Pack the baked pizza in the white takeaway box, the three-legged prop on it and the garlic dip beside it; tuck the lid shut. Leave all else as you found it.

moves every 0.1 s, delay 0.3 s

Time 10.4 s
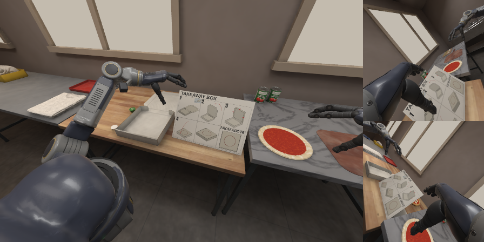C539 R610571319474582551462443573096t515488623i521606624m504606625r487607622l472604602e623578208 L491566375561579511423562485096t515512623i521394624m504394625r487393622l472396602e407586314 E534538

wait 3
R499498498
R499498497
hold
hold
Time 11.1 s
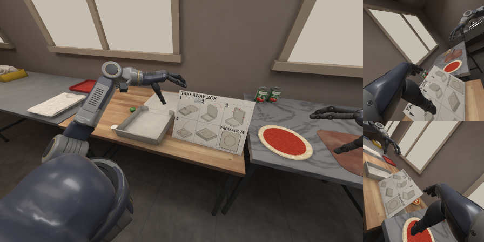C539 R610571319474582551462443573096t515488623i521606624m504606625r487607622l472604602e623578207 L491566375561579511423562485096t515512623i521394624m504394625r487393622l472396602e407586314 E534538

hold
E494503
E473512
E441527
E411541
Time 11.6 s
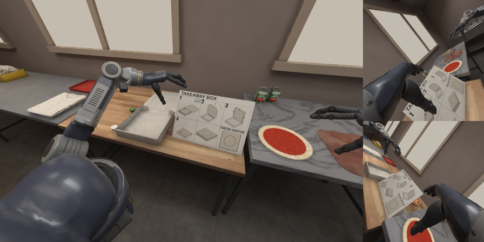C539 R610571319473582551462443573096t515488623i521606624m504606625r487607622l472604602e623578208 L490566375560579512423562485096t515512623i521394624m504394625r487393622l472396602e406586314 E534539

E395548
E399546
E423535
hold
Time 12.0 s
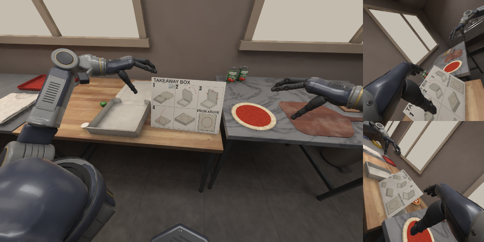C548 R576568350459582540441443557096t515488623i521606624m504606625r487607622l472604602e623575248 L445563366554579530431562462096t515512623i521394624m504394625r487393622l472396602e384583282 E515547

hold
hold
hold
hold
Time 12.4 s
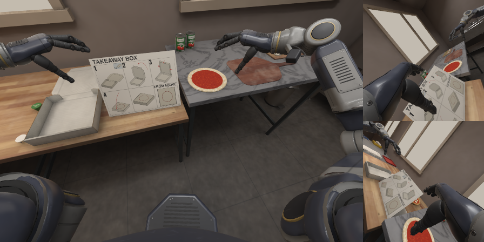C554 R541565367450582528428443540096t515488623i521606624m504606625r487607622l472604602e613572281 L411560349544579543443562445096t515512623i521394624m504394625r487393622l472396602e374580252 E500554

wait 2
B501501500
B506504500
B513509501
B520514502
B526518502
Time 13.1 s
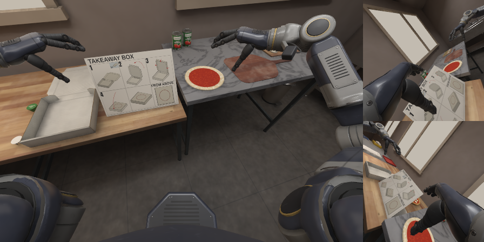C555 R541565368450582528428443540096t515488623i521606624m504606625r487607622l472604602e613572283 L410560348544579543444562445096t515512623i521394624m504394625r487393622l472396602e374580252 E500554

B533523502
B538527502
B543530503
B548533503
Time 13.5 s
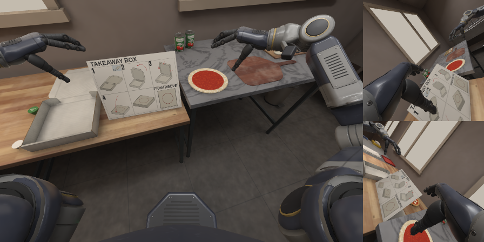C555 R540565368450582528428443540096t515488623i521606624m504606625r487607622l472604602e611572285 L410560349544579543444561445096t515512623i521394624m504394625r487393622l472396602e372580254 E500554

B551536504
B554538504
B556539504
B557540504
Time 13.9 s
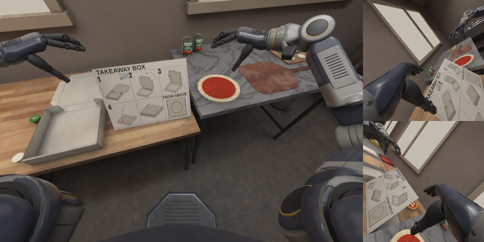C555 R541565368450582528428443540096t515488623i521606624m504606625r487607622l472604602e610572286 L410560349544579543444562445096t515512623i521394624m504394625r487393622l472396602e372580254 E500554

B557540504
B556540503
B555539503
B552537504
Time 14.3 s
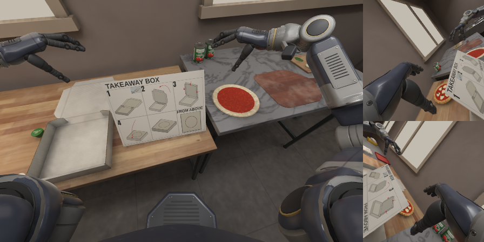C555 R541565368450582528428443540096t515488623i521606624m504606625r487607622l472604602e611572285 L410560348544579543444562445096t515512623i521394624m504394625r487393622l472396602e372580254 E500554

B549534504
B545531503
B540528502
B535524502
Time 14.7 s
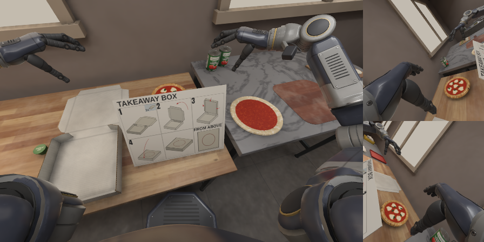C555 R541565367450582527428443540096t515488623i521606624m504606625r487607622l472604602e612572284 L411560348544579543444562445096t515512623i521394624m504394625r487393622l472396602e373580253 E500554

B529520502
B522516502
B515511501
B509506501
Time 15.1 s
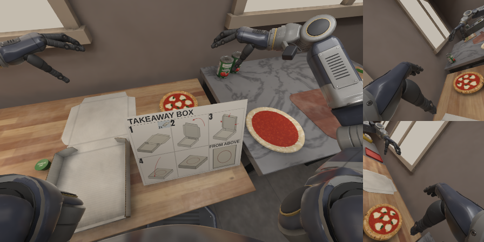C555 R541565367450582528428443540096t515488623i521606624m504606625r487607622l472604602e613572282 L411560348544579543444562445096t515512623i521394624m504394625r487393622l472396602e374580252 E500554

hold
hold
hold
hold
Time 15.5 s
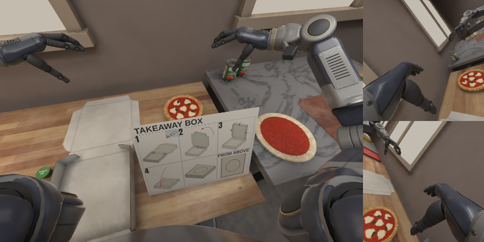C555 R541565367450582528428443540096t515488623i521606624m504606625r487607622l472604602e614572281 L411560348544579543444562445096t515512623i521394624m504394625r487393622l472396602e375580250 E500554

hold
hold
hold
hold
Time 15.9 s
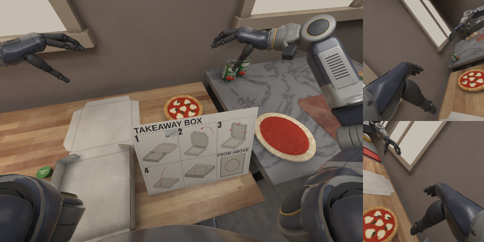C555 R541565368450582528428443540096t515488623i521606624m504606625r487607622l472604602e613572282 L410560348544579543444562445096t515512623i521394624m504394625r487393622l472396602e374580251 E500554

R500503498t500503501i500497501m500497500r500497500l500498501 L504503499500501500500t500497501i500503501m500503500r500503500l500502501
R500507499500499500500t500511501i500489501m500488500r500488500l500491504 L509508501500502500500t500489501i500511501m500512500r500512500l500509504
R499514499500497499500t500512501i500489501m500488500r500488500 L516516503500503500500t500488501i500511501m500512500r500512500l500508504
R498521499500496499500t500512500i500489500m500488500r500489500 L522523505501505500500t500488500i500511500m500512500r500512500
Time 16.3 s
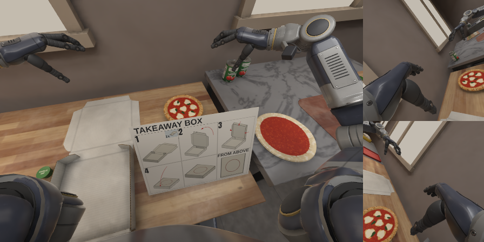C555 R541565368450582528428443540096t515488623i521606624m504606625r487607622l472604602e613572282 L411560348544579543444562445096t515512623i521394624m504394625r487393622l472396602e374581251 E500554

R497529499500496499500t500511500i500489500m500488500r500488500l501493503 L530532507501507500500t500489500i500511500m500512500r500512500l501508503e508519509
R497535498499495499500t500512500i500489500m500488500r500488500l501486503e495516501 L537538508500508499500t500488500i500511500m500512500r500512500l501515503e510522510
R496538498499494498500t500513500i500489500m500488500r500488500e493516502 L541542508500509499500t500488500i500511500m500512500r500512500l500516502e513525513
R496539498500493498500t500500499i500498500m500497500r500495500e491518503 L541544509501509499500t499500500i500502500m500503500r500505500l500506500e516525515
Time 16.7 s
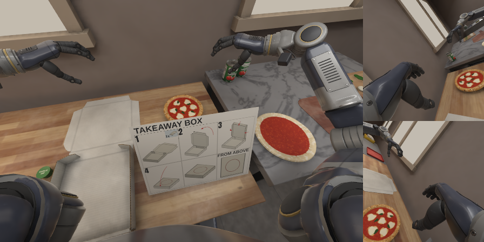C555 R540573367450583525426444537073t515503624i521591626m504591625r488592622l472595606e611578282 L418569350547578541440562449073t515497624i521409626m504409625r488409622l472404607e377587254 E500554

R495540498500493498500t500507499i500497499m500498499r500495500l500495500e490518503 L541544509501509500500t500493499i500503499m500502499r500505500l500503500e517524515
R495540498499494498500t500501500i500496500m500496500e490516503 L542544509500509500500t500499500i500504500m500504500l500502500e518522517
R496539498499494498500t500504500i500495500r500497500l500497500e490515504 L542544509500509499500t500496500i500505500r500503500e519520518
R496539498500494499500t500506500m500499500e489514504 L541544509501509499500t500495500m500501500e520519518
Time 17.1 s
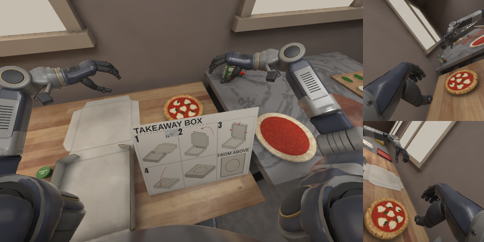C555 R538590367449584520421446530053t515512624i521581626m504580625r488579622l473582609e608586283 L436588354553578534435563458053t515488625i521419626m504420625r488421622l473420609e383598260 E500554

R496538498500494499500t501518497i500491499m500496499 L540543508501509500500t501482497i500508499m500503499e521516519
R496536498499494498500t500502500i500498500m500498500 L538540508501508500500t500497500i500502500m500501500e520513520
R496531498499495498500t500495501i500502500m500499500 L532534507500507500500t500504500i500499500
R497524498500496499500 L525526505500506500500t500508501
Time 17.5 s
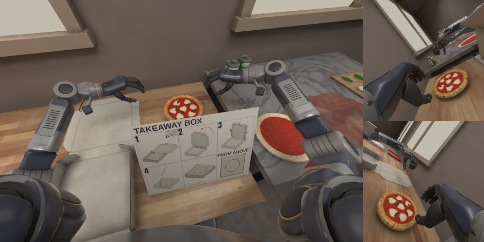C555 R536608366450585514418448523041t515520624i521575625m504576625r488576622l473578609e604592284 L455607358558577527430564468042t515481624i521425625m504424625r488424622l472422609e392606267 E500554

R498515499500497499500i500502500 L517517503
R499508499 L510510501501502500500
R499503499 L505504500
L501501499
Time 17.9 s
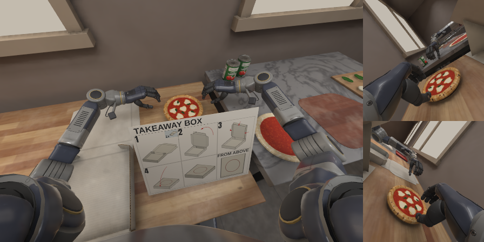C555 R534620366450586510415449517041t515519624i521575625m504575625r488576622l473578609e600595285 L468621360561577520427564475040t515481624i521425625m504425625r488424622l472422609e399610273 E500554

hold
hold
hold
hold
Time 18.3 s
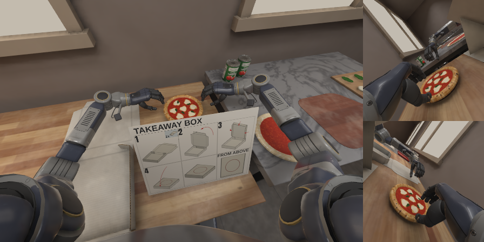C555 R534622366451587509415450517041t515519624i521575625m504575625r488576622l473578609e600596286 L470623361561577520427564476041t515481624i521425625m504425625r488424622l472422609e400610274 E500554

L499499499
L499499500
L499499500
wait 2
R499503499 L501503499
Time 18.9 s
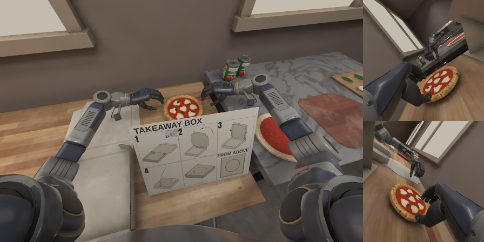C555 R534622366451587509415450517041t515519624i521575625m504575625r488576622l473578609e600596286 L469623361561577520427564476041t515481624i521425625m504425625r488424622l472422609e400610274 E500554

R498509499500499499500 L503507500
R497516500 L505514501500500499500
R495522500500500498500 L507520501e507505502
R494524500500500498500 L509522501
R494522501e493503504 L509520502
